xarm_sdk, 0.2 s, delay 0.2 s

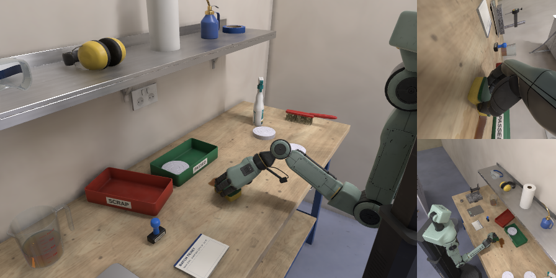R 346 417 24, 51 37 -77, -52 85 6, 36, tips 17 23 149, 28 78 151, 5 78 150, -16 71 145. Camera -588 652 742, 87 -15 -46, -17 -98 0
arm.set_servo_cartesian([346.2, 417.4, 23.9, 175.4, 39.0, -151.4])
arm.set_gripper_position(266)
arm.move_thumb(17.2, 22.9, 148.9)
arm.move_index(27.6, 77.7, 150.6)
arm.move_middle(5.3, 78.2, 150.4)
arm.move_ring(-15.9, 70.9, 145.1)

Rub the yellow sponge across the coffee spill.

arm.set_servo_cartesian([381.4, 432.1, 21.6, 174.9, 38.9, -151.5])
arm.set_gripper_position(153)
arm.move_thumb(19.2, 32.2, 147.9)
arm.move_index(27.3, 74.6, 149.7)
arm.move_middle(4.9, 75.0, 148.8)
arm.move_ring(-15.9, 71.2, 145.1)
